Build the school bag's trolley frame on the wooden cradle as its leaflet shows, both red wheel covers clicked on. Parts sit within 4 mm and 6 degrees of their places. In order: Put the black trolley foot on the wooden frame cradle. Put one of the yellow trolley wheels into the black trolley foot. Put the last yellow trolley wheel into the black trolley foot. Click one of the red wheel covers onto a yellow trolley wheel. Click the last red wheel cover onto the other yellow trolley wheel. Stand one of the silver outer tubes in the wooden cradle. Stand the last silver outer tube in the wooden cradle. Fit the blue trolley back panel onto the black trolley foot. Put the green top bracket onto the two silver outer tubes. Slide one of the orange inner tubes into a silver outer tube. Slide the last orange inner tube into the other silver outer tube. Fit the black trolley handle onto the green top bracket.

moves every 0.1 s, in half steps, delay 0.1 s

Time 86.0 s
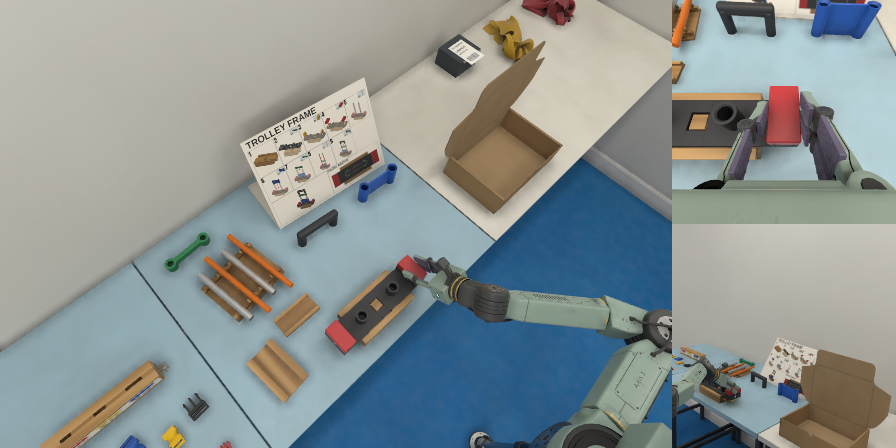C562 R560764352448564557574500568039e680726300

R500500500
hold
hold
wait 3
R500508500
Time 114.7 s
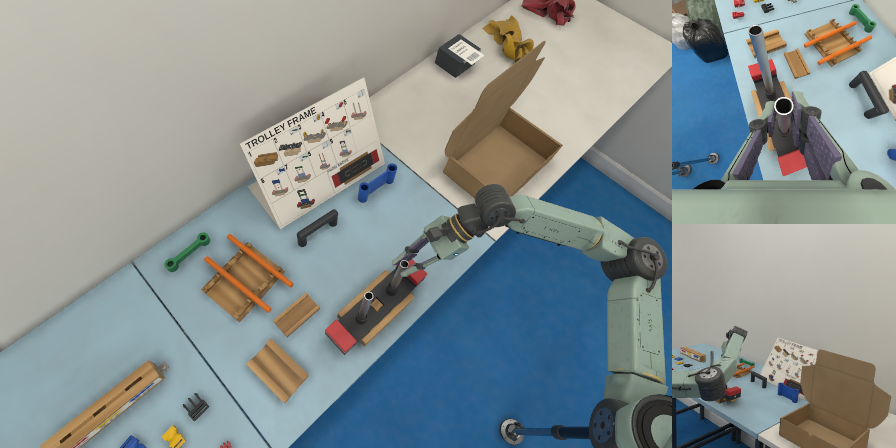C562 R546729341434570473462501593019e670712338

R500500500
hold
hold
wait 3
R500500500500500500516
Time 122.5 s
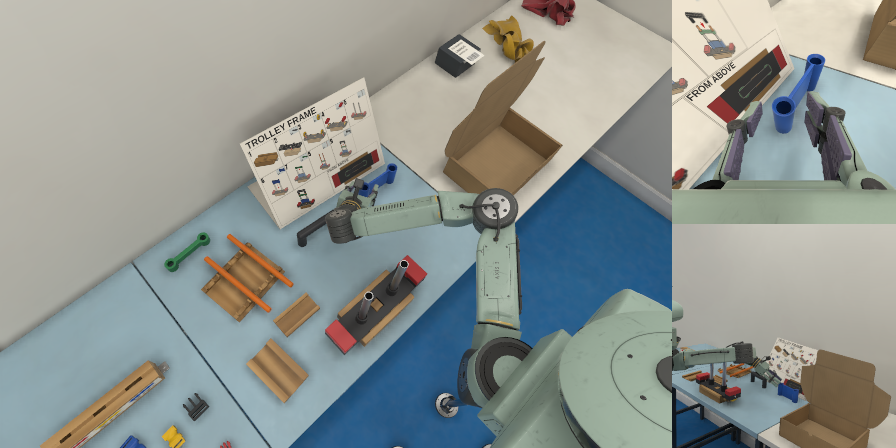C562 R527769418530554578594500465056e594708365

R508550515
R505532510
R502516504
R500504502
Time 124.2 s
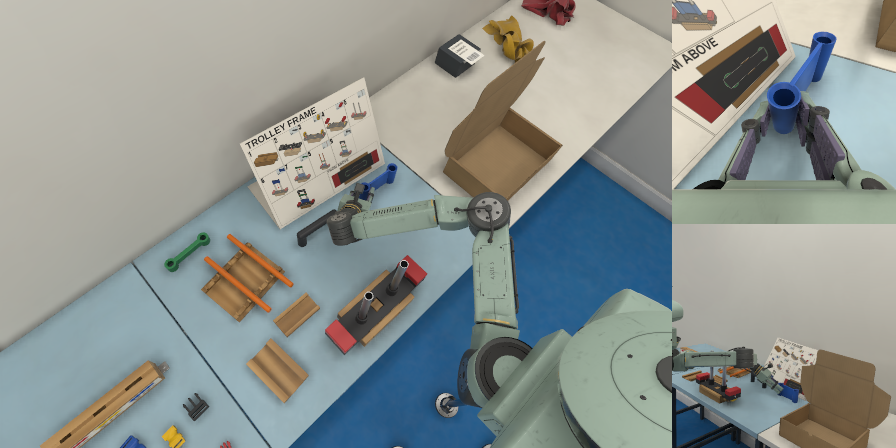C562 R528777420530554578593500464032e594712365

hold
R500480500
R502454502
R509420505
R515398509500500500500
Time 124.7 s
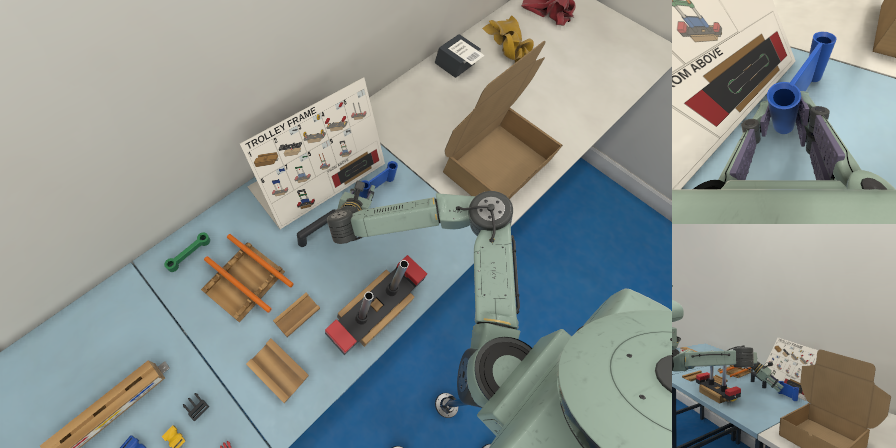C562 R528770420530555578593500464032e596707364

R519388512
R524386516
R526388518
R530384517500498500500e533438471
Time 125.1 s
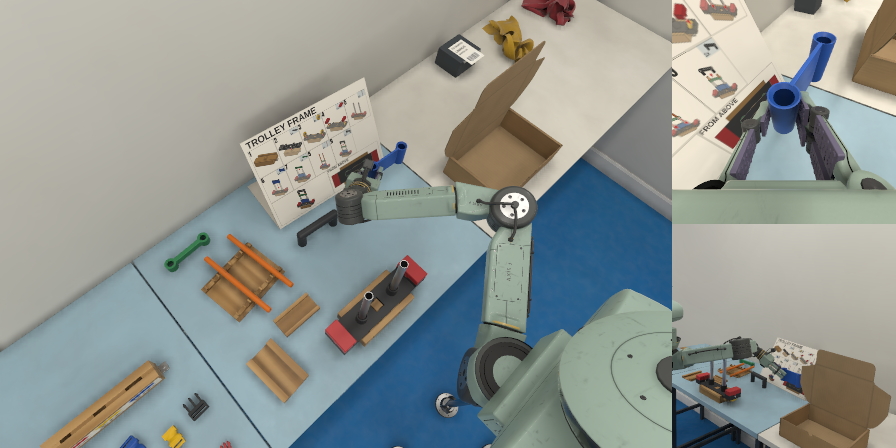C562 R533746423530555578593500464032e603694360

R534388517500496500500e537454472
R536392521502496500500e540480480
R536402523502496500500e536484480
R534414521502494500500e530488483
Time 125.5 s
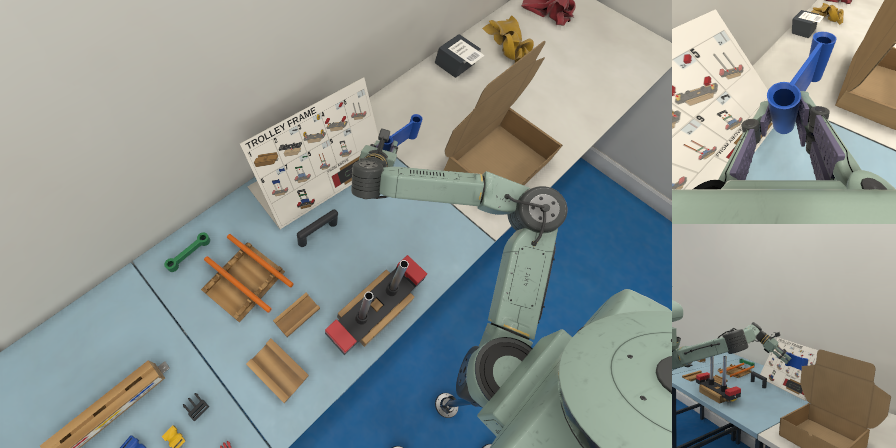C562 R540722427527555579594501467032e611687354

R523440514e522504494
R515468511e510512501
R505490506e502508502
Re500504502
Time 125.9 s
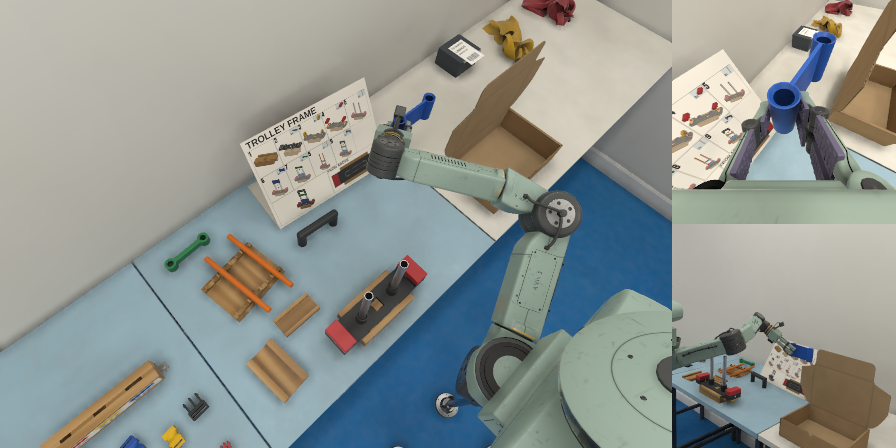C562 R545711430525555580595501469032e614688354

hold
hold
hold
hold
B499501500
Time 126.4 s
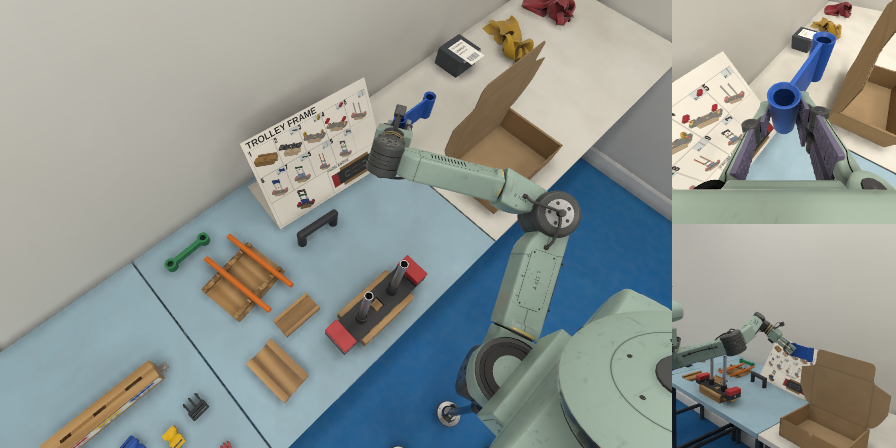C562 R545711430526555580595501469032e614688354

B497504500
B494508500
B491513500
B488518500
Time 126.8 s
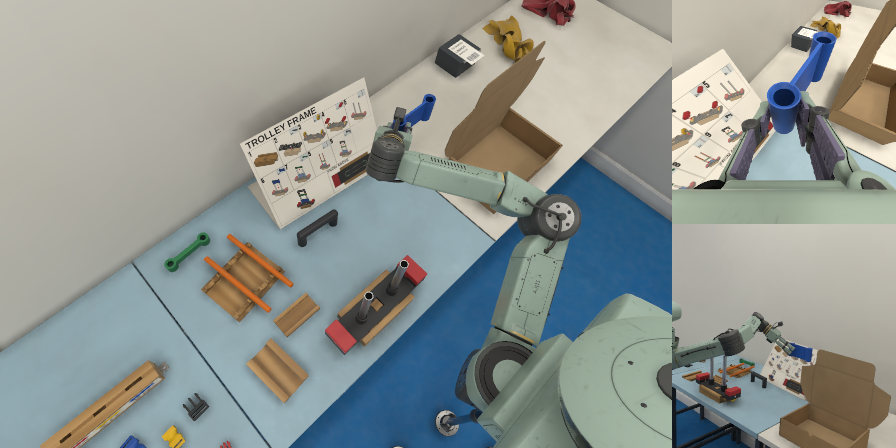C562 R544711426526555580595501469032e614688350

B485523500
B482526500
B480530500
B478532500
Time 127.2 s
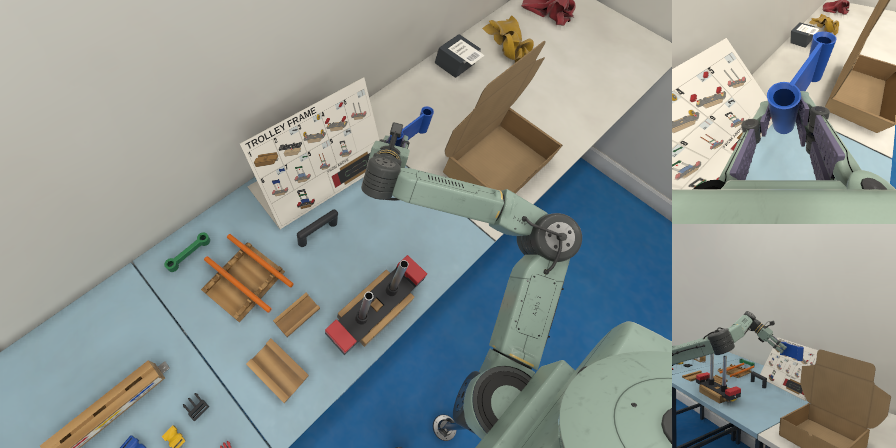C562 R541711413526555580595501469032e611688337

B475536500
B474538501
B473540501
B472541500
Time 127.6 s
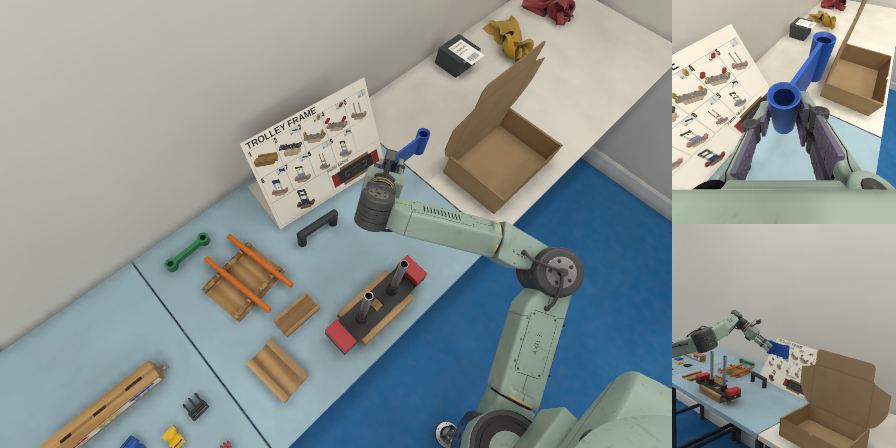C562 R536711394525555580595501469032e606688317

B471542500
B470544500
B470544500
B471543500
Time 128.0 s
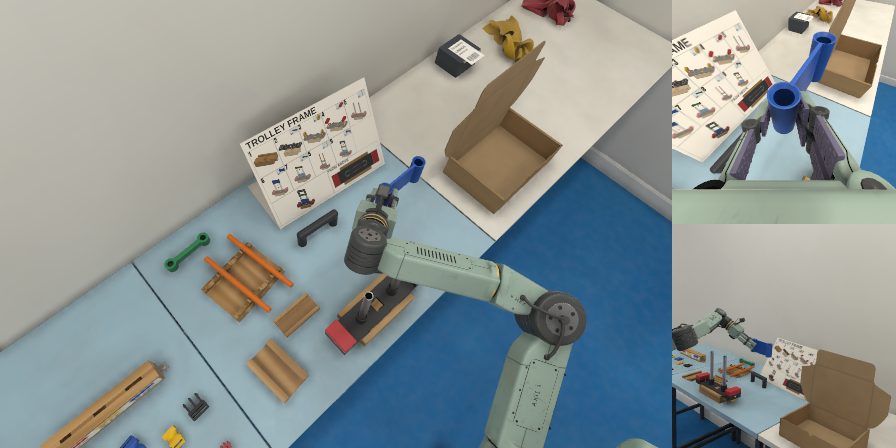C562 R531711371525554580595501469032e601688295

B471543500
B473540500
B473539500
B475537501
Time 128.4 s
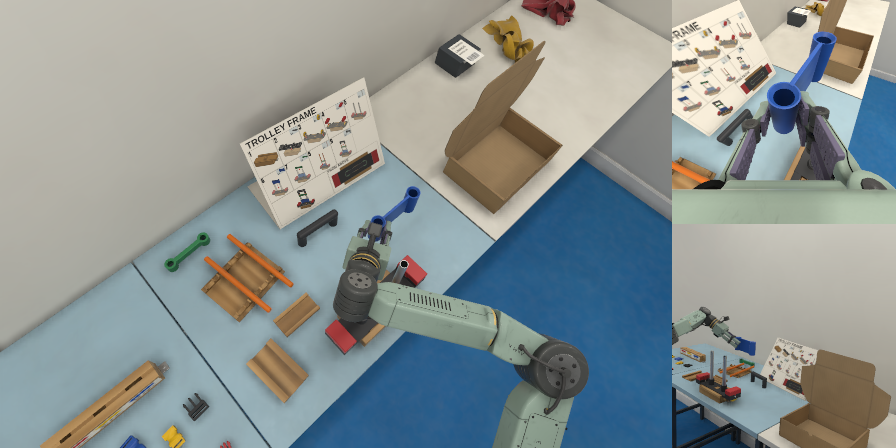C562 R526711350525555580595501469032e596688274

B477534501
B479531500
B481528500
B483524500
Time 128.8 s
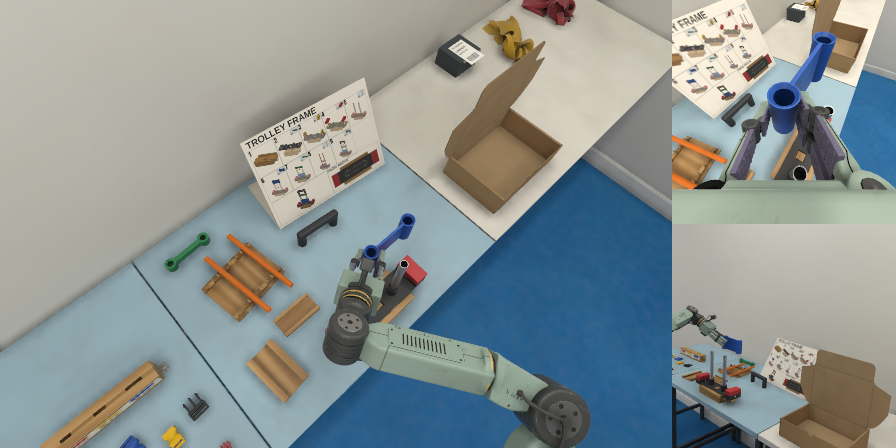C562 R522711334525555580595501469032e592688258

B486520500
B489516500
B493511500
B496507500
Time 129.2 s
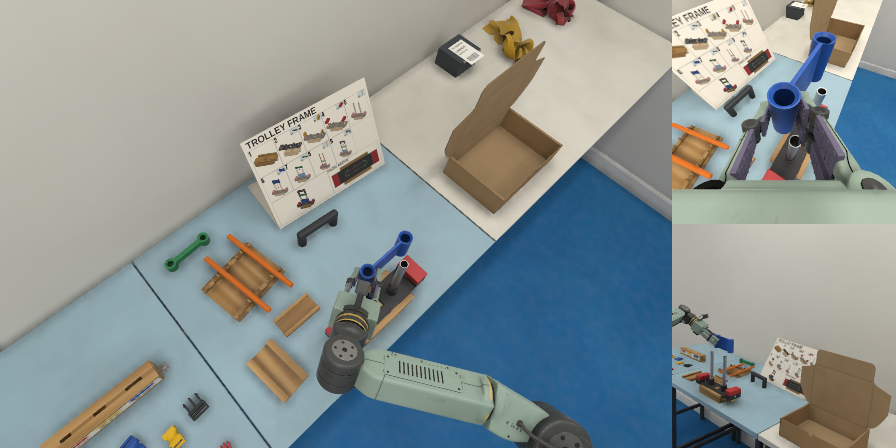C562 R520711325525554580595501469032e590688249

hold
hold
hold
hold
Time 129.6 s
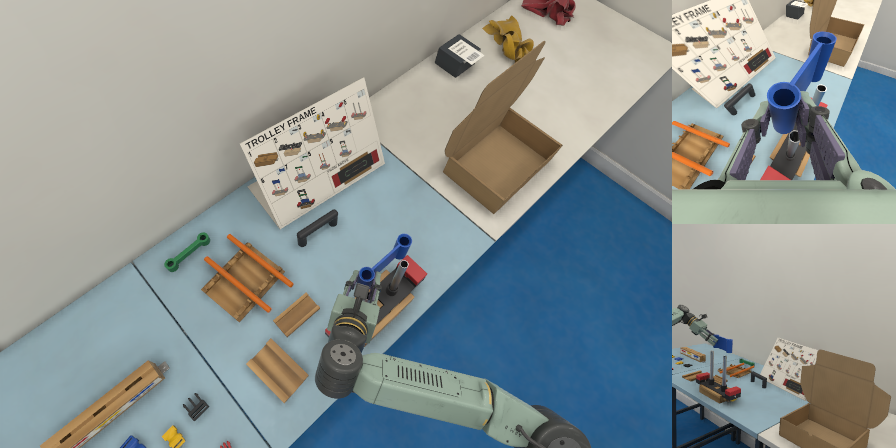C562 R520711325525555580595501469032e590688249

hold
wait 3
R502500498
R503502494
R505502491
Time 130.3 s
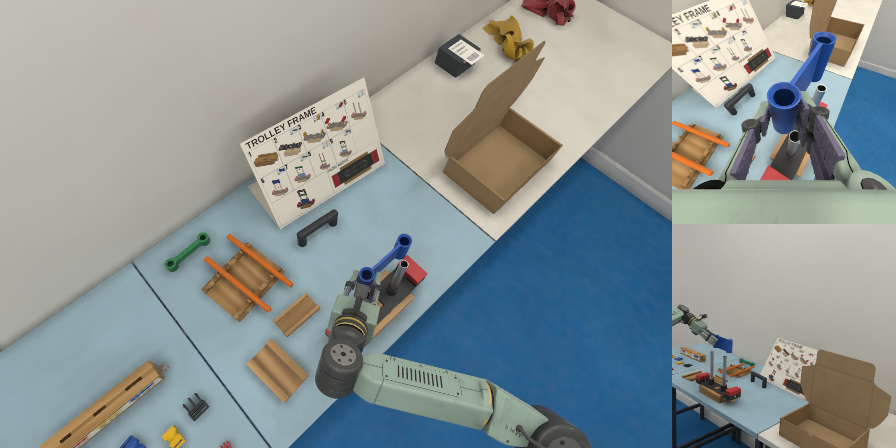C562 R520711324525555580595501469032e590688248

R505502491
R507504491
R507504491500502498500
R505504491
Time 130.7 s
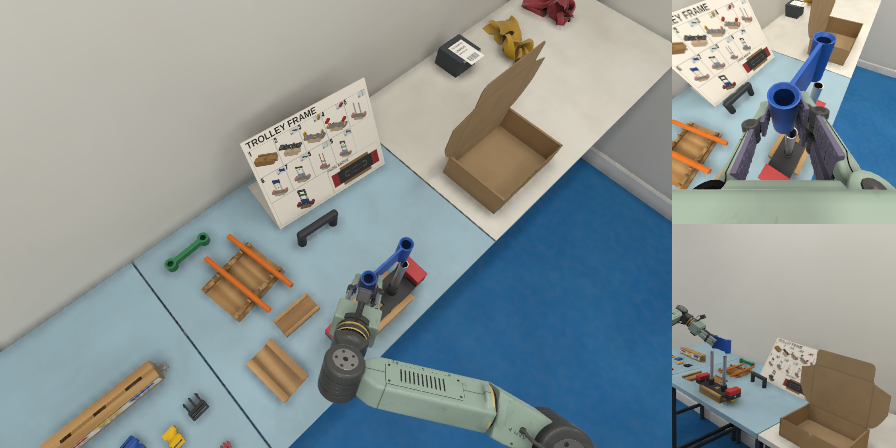C562 R521712322525555580595501469032e592688248

R503504492
R505506491
R505506491
R503508494
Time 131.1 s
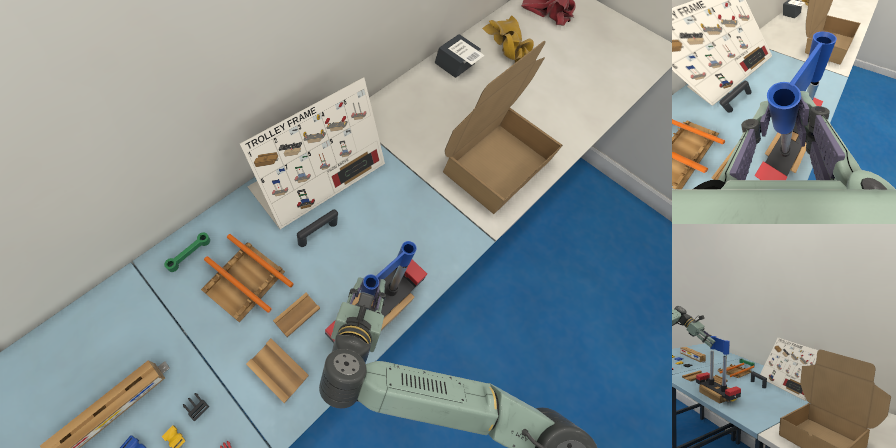C562 R522713320526554580595500469032e593689247

R504510496
R502510498
R502510500
R500510500
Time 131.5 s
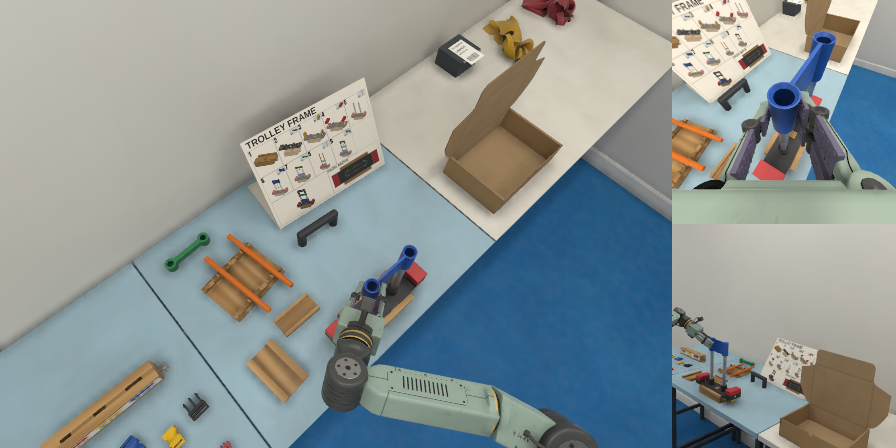C562 R523715320526554580595500469032e593690247

R500512500
R500512500
R500510500
R500510500
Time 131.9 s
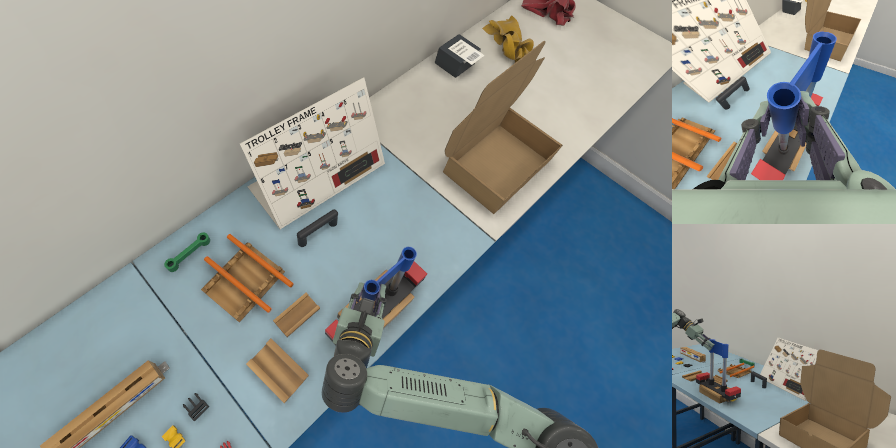C562 R523718320526554580595500469032e594691248

R500510500
R500508500
hold
hold
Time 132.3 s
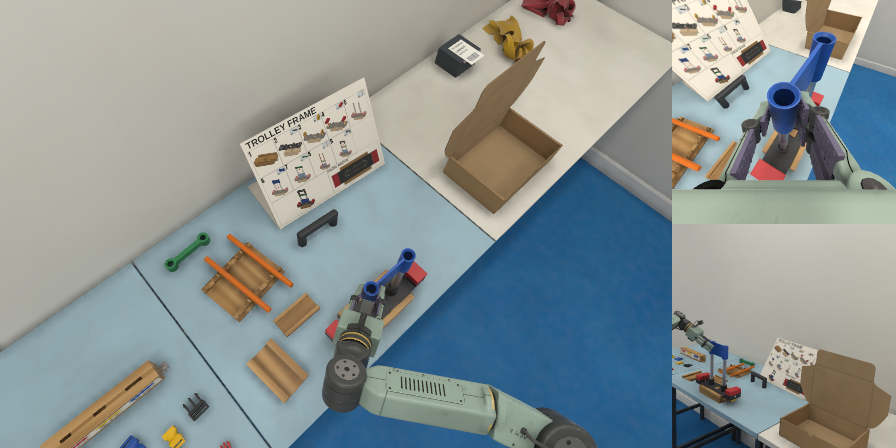C562 R523719320526554580595500469032e594691248

hold
R500510500
R500524500
R500544500
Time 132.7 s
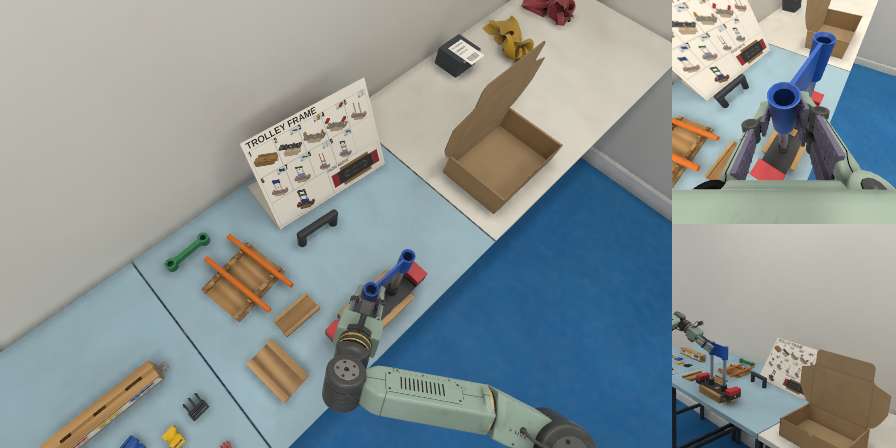C562 R523722320526555580595500469032e594693248

R500560500502502500500
R500572500
R498574500
R498576498
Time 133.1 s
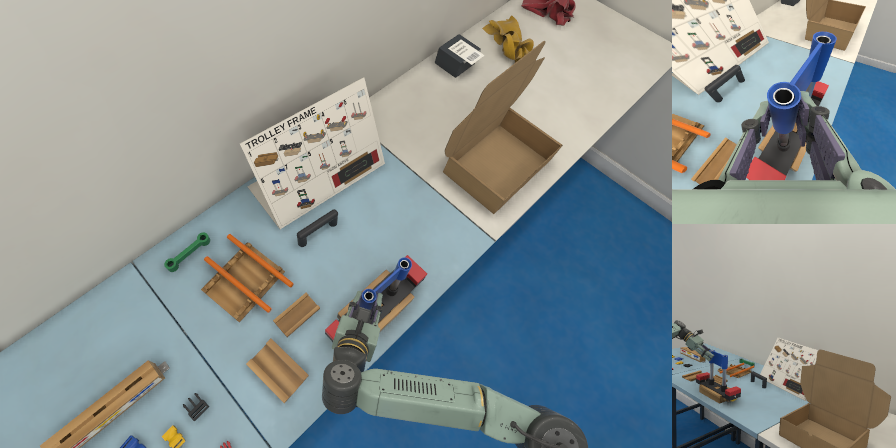C562 R523737320527554580595500468032e594699251

R500572498
R502570500500500498500
R500560500
R500546500
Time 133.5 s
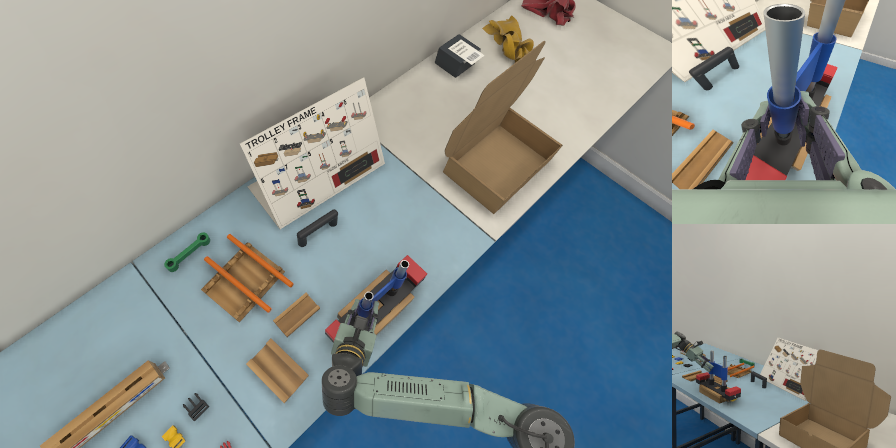C562 R523752320528554580595499468032e593707253

R500532500
R500518500
R500510500
hold
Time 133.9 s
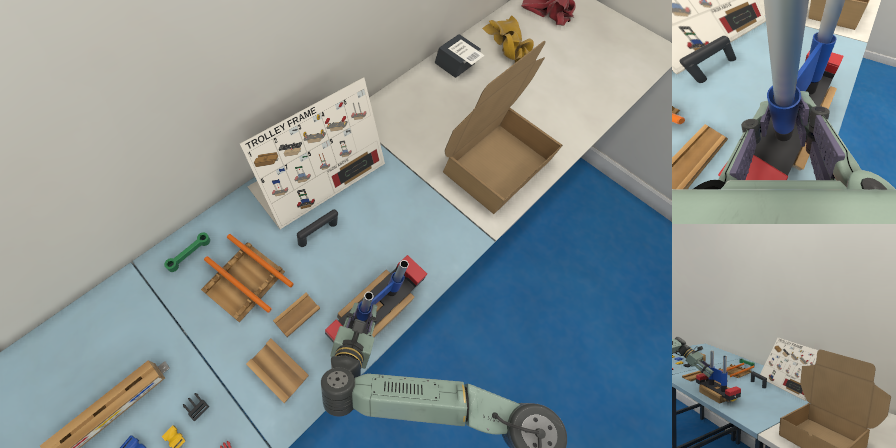C562 R523757320528554580595499468032e593709253

hold
R500500498500500500517
hold
R500500500
hold
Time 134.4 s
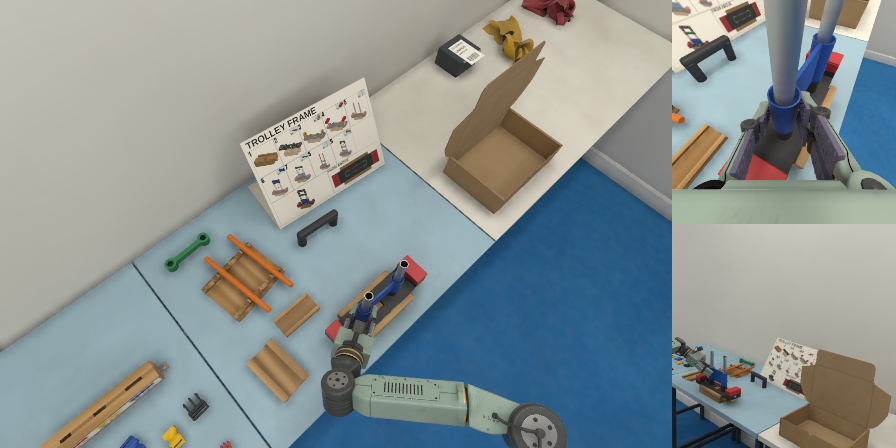C562 R523757320528554580595500468040e593709253

hold
hold
hold
hold
R497490490
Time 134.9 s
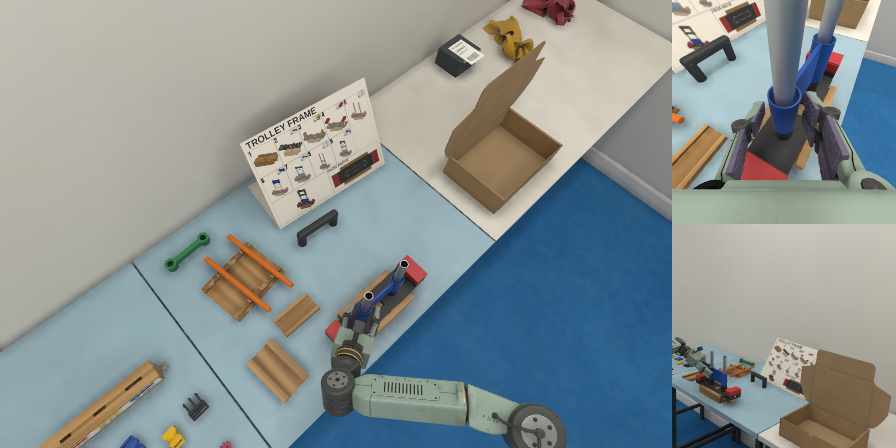C562 R523757320528554580595499468049e593709253

R494478478
R486456461e489454495
R475444450498500500503e477428492
R434462458
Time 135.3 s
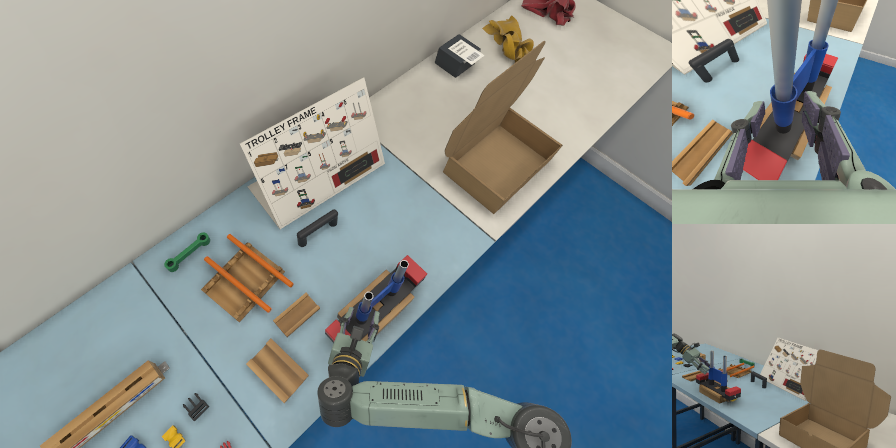C562 R519748312527554580595500468049e591700252

R395496478496500500500
R372520490494498503500
R370530490494496503500
R375532492494496503500
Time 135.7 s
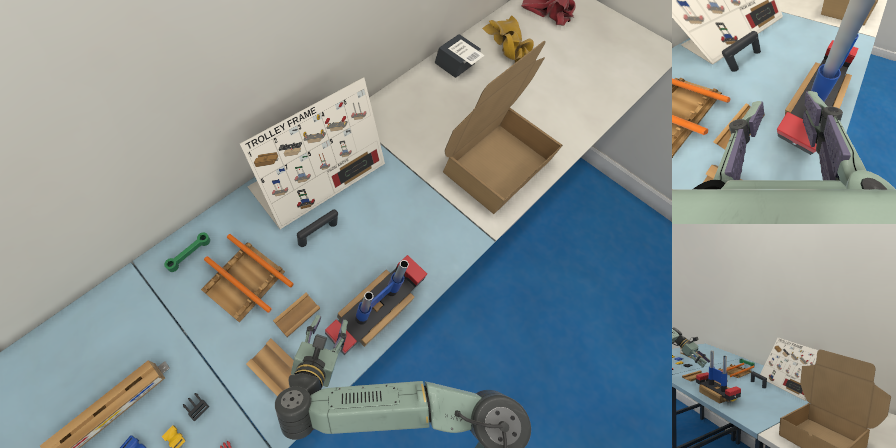C562 R494751309526557578595500469052e568703258

R375536496492494503500
R371540500492492503500
R376538506492492503500
R374540510492492505500
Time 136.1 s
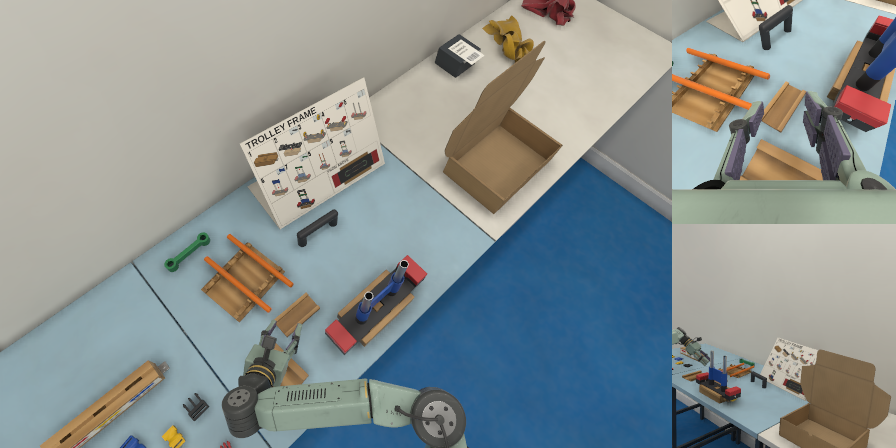C562 R467758309522562575596499473052e543710259

R377542512492490505500
R385538513494490503500
R401530514496492502500
R433518509496494502500
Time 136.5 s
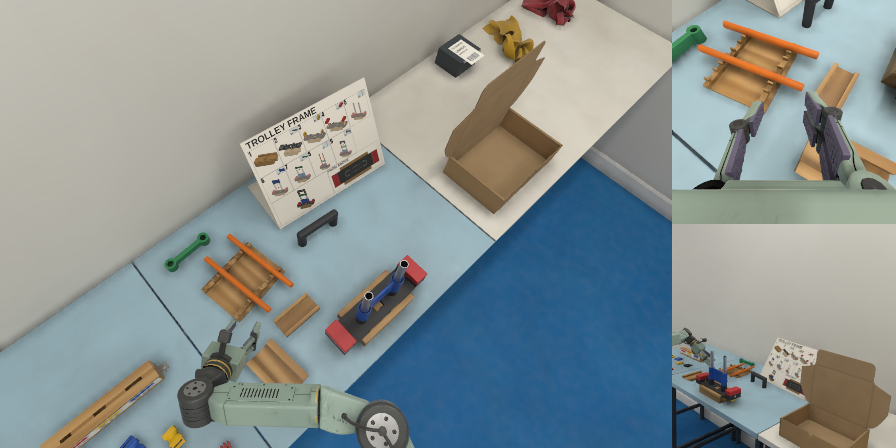C562 R442767312517567573597499478052e520717253

R464508503
R486502503500496502500
hold
R500500502
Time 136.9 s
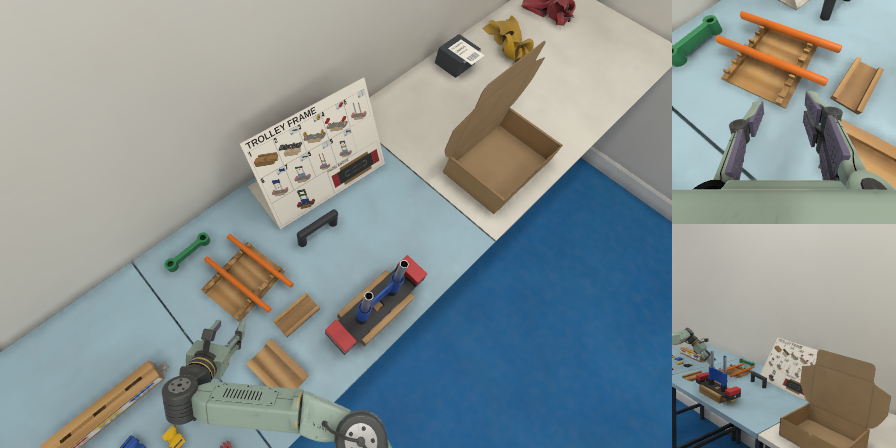C562 R437768312515567572598499479052e516718251

hold
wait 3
R500500502
hold
hold
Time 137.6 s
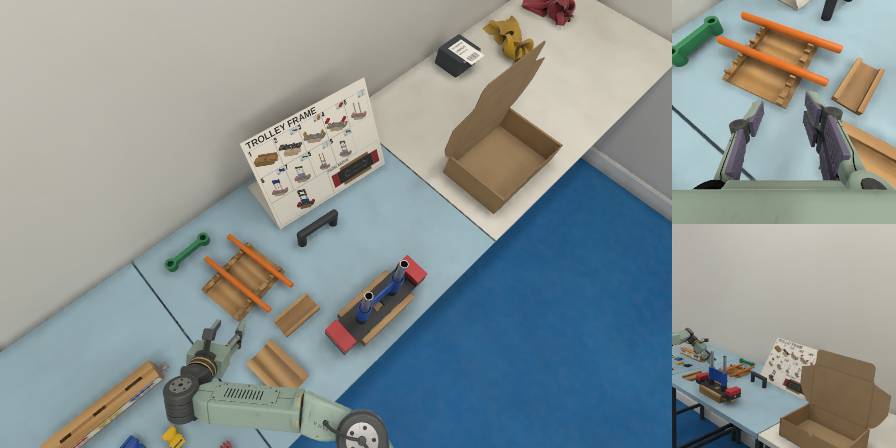C562 R437768312515567572598500480052e517718251

hold
B503500500
B512503500
B524506500
B537509500
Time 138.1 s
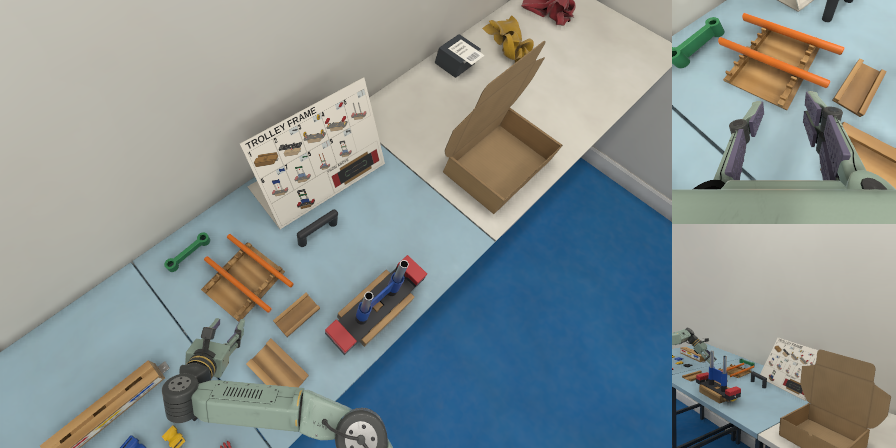C562 R435767314515567572598500480052e512718254

B547511500
B554513500
B559514501
B561515501
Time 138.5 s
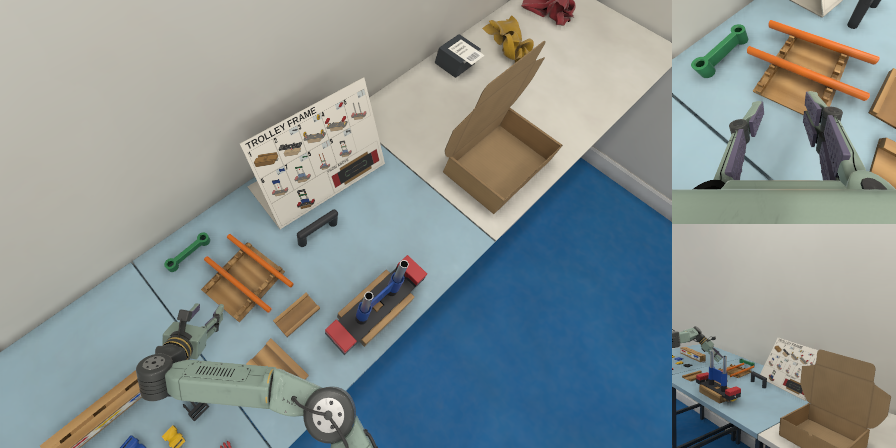C562 R417767326515567572598500480052e493718267

B560515500
B555514500
B550512500
B541510500
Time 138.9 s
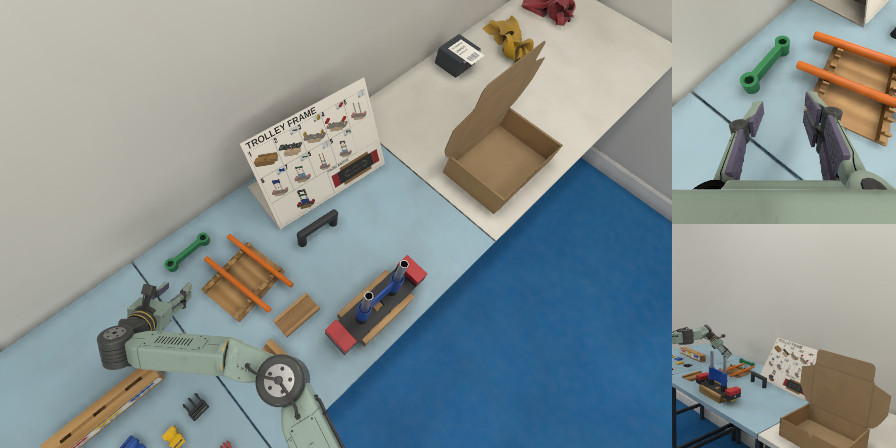C562 R394768340515567572598500480052e472718280

B530507500
B517504500
hold
hold
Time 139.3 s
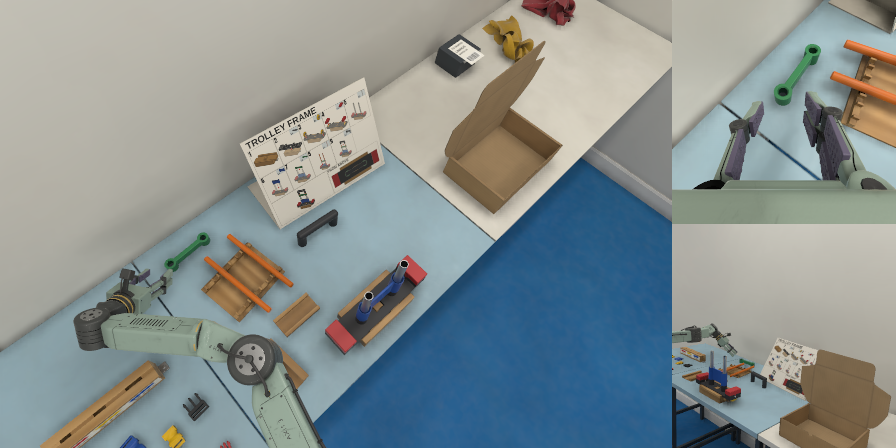C562 R385768347515567572598500480052e464718285

hold
hold
hold
hold
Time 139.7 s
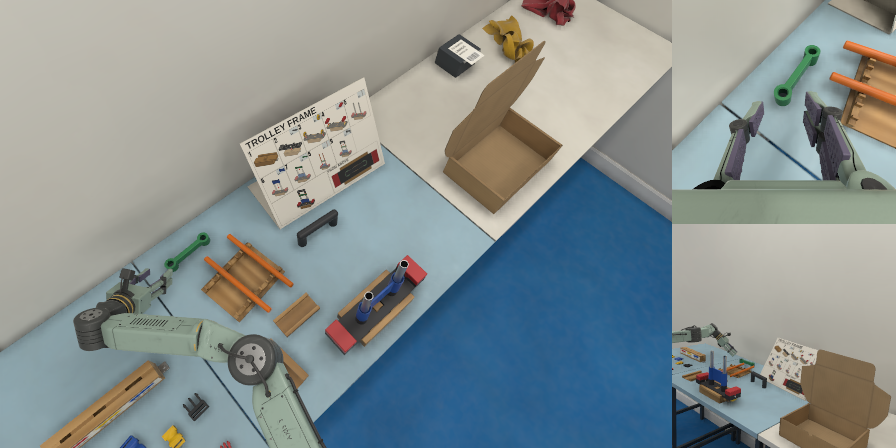C562 R385768347515567572598500480052e464718285

hold
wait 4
R500500498
hold
hold
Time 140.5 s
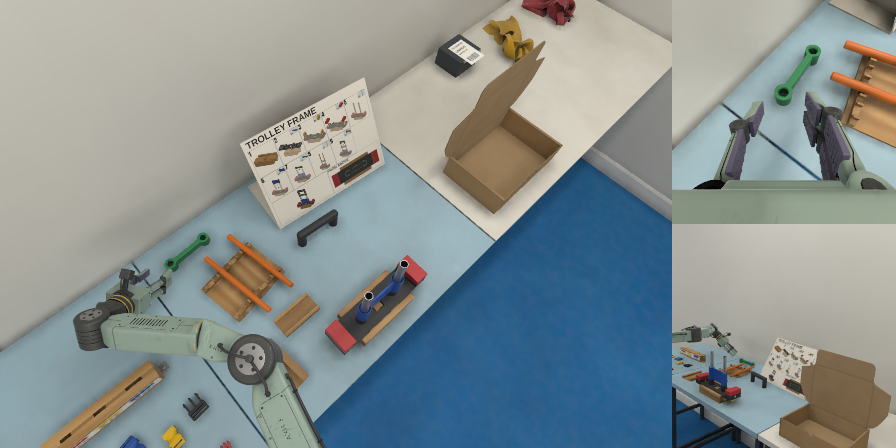C562 R385768347515567572598500480052e464718285

hold
R503510510
R504522524
R508534537
R508540545502500500500
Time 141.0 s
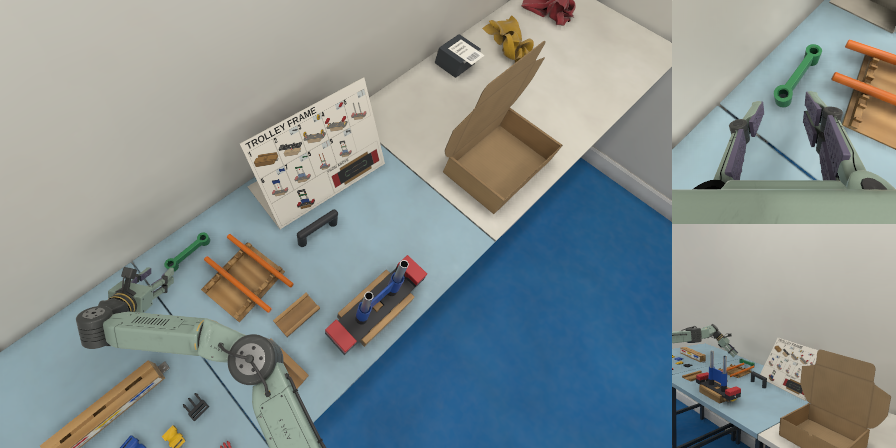C562 R386771350515567572598500480052e464720285

R508540543
R507534535
R504520524
R501512514
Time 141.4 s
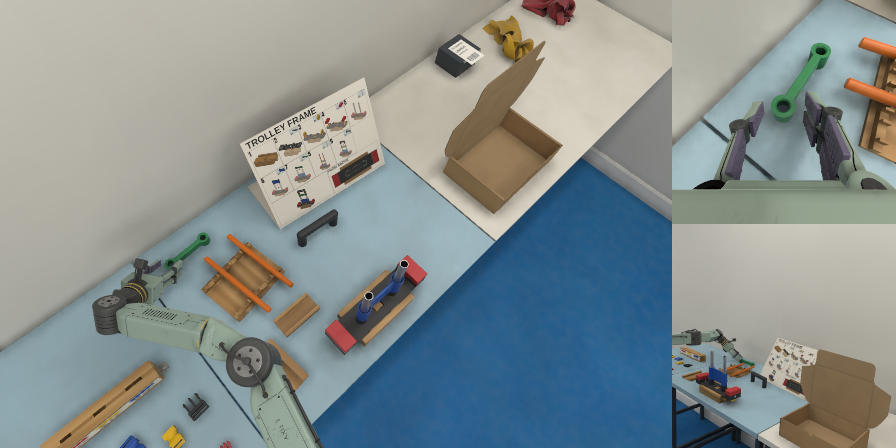C562 R388779359515567573598500480052e462725284

hold
hold
R500500500500500500468
hold
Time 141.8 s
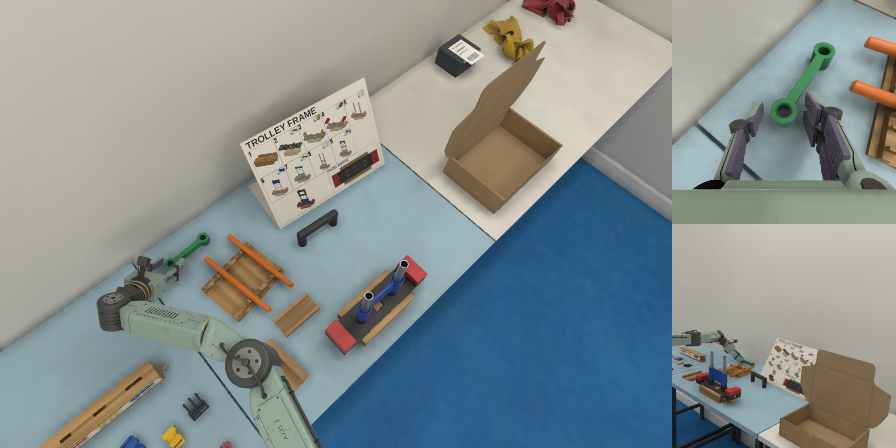C562 R388780360515567573598500480052e462725284

R500500500
hold
hold
hold
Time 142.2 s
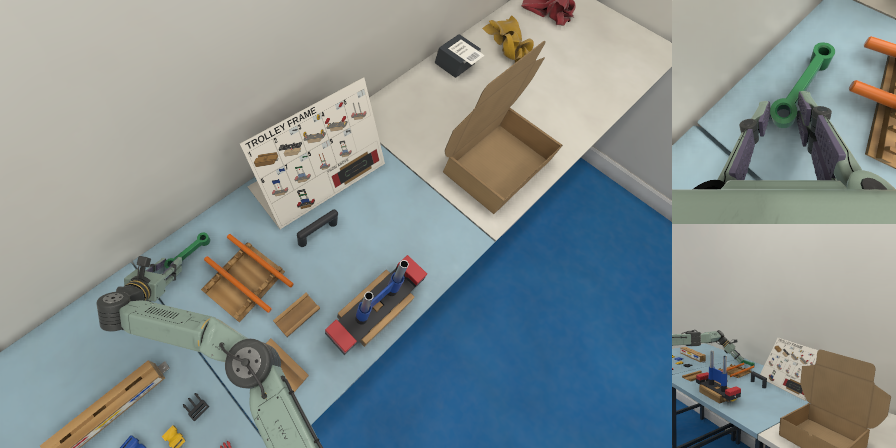C562 R388780360515567573598500480032e462725284

hold
hold
hold
hold
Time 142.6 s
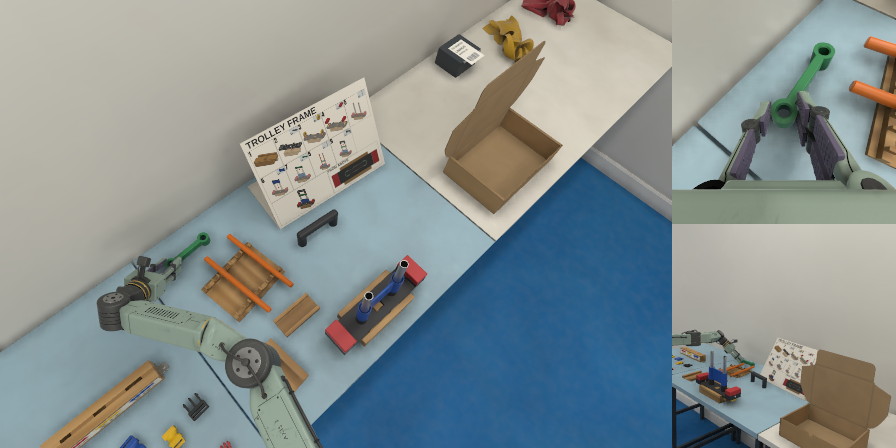C562 R388780360515567573598500480032e462725284

R504480500
R512456501
R534426501
R554410499
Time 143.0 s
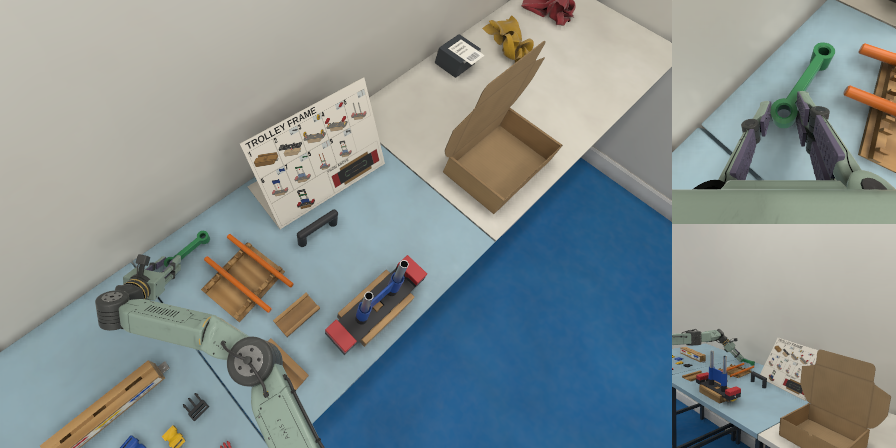C562 R390773360515567573598500480032e467720287

R570406499
R578410496500502500500
R586414492
R589416489
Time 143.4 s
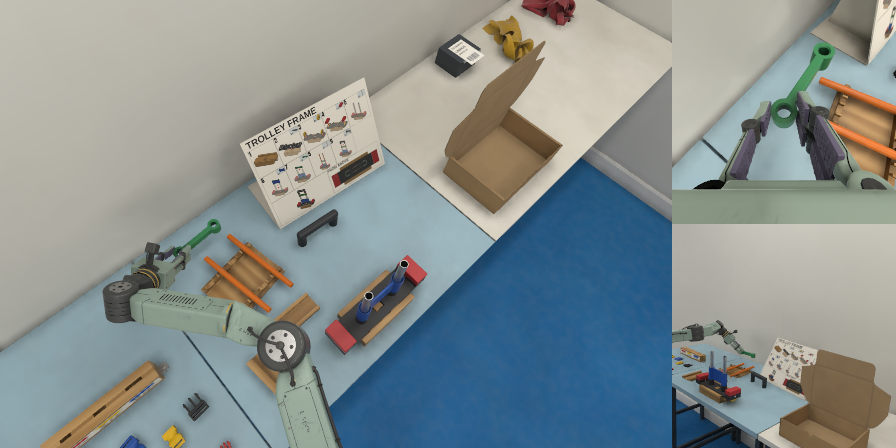C562 R405753359514566573598501480032e486708292

R589420485500502498500
R591420481500504498500
R590422477
R590424475500504500500
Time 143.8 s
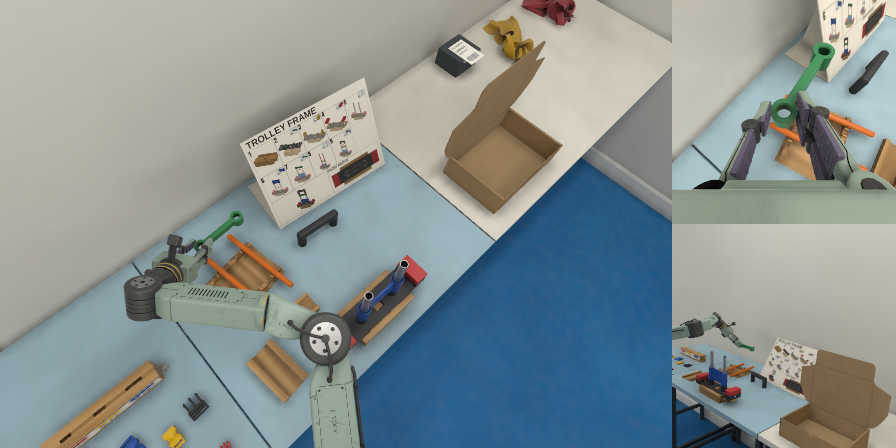C562 R425735355515566574598501479032e506697292

R594426475500506498500
R596430479498508498500
R593442485
R585452490498506500500
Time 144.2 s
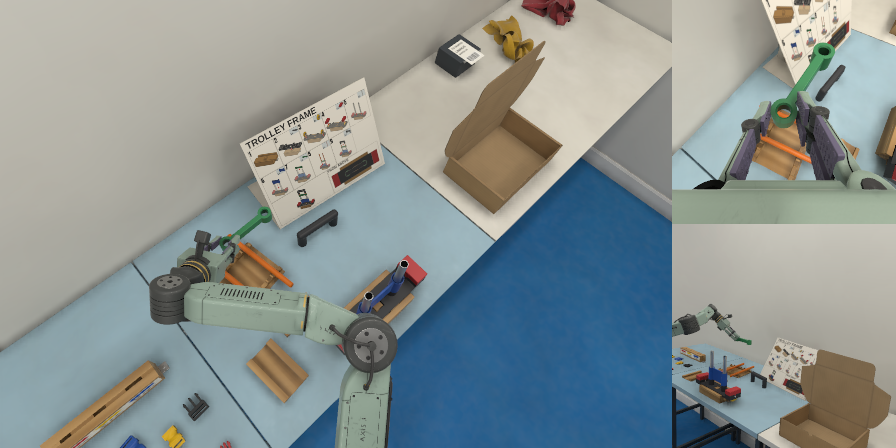C562 R445720350518566573597501475032e524689287

R560470494
R534484497
R512496499
hold
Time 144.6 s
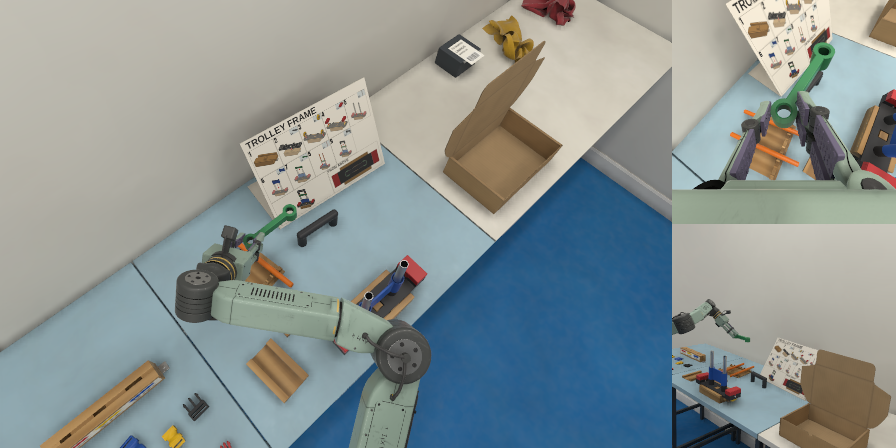C562 R456714349519567572596501474032e531687285

hold
B497499500
B489495500
B478489500
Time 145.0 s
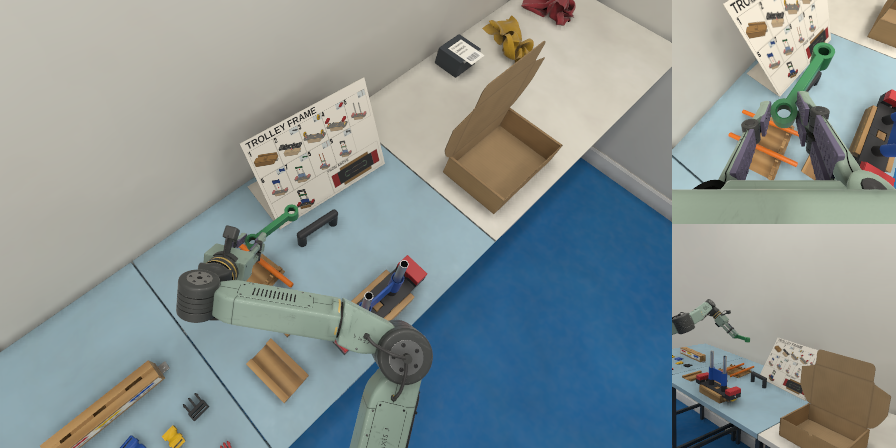C562 R457715348520567572596500473032e533687284

B467484499
B458480499
B451477499
B446474499
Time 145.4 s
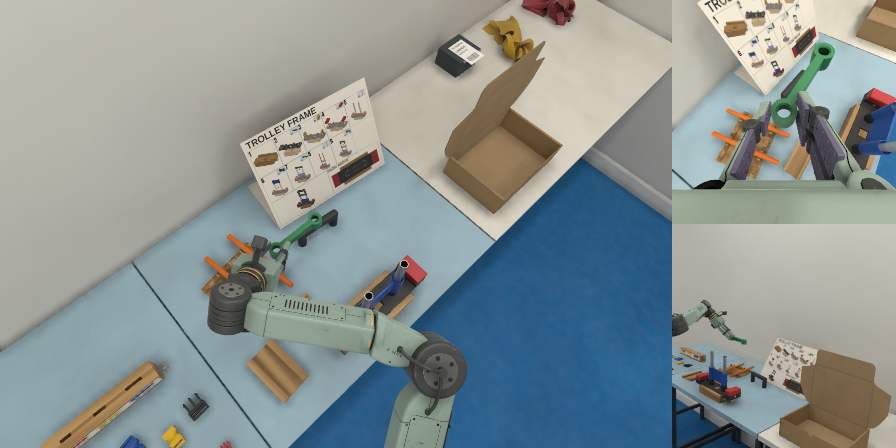C562 R476714341520567572596500473032e551687277

R502498500 B442472499
B443472499
B444473500
B449476500
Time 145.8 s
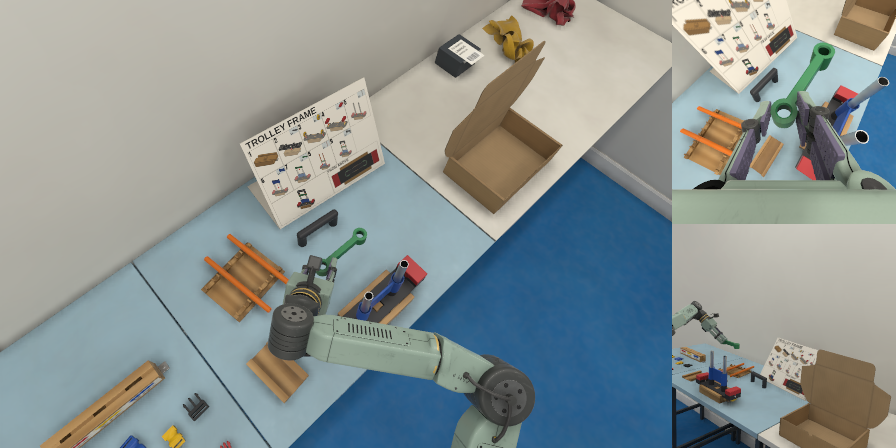C562 R503714331520567572596501473032e577687267

B454478499
B463482499
B473487499
B484492500
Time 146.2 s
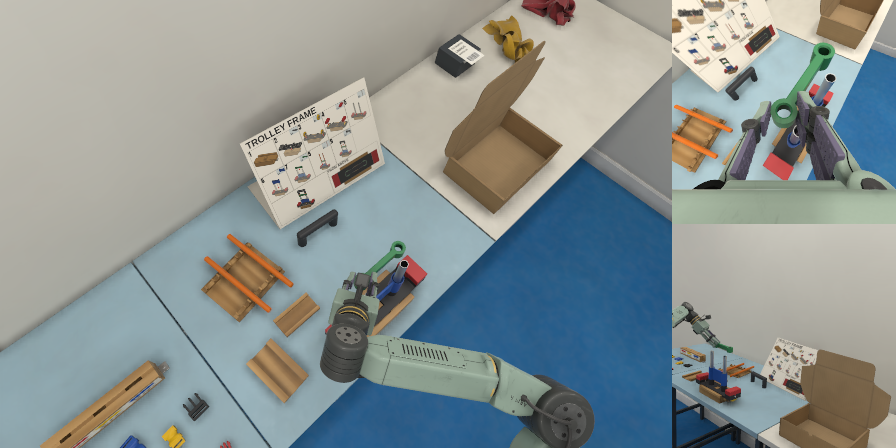C562 R521714324520567572596501473032e595687260

B494497500
hold
R498502500
hold
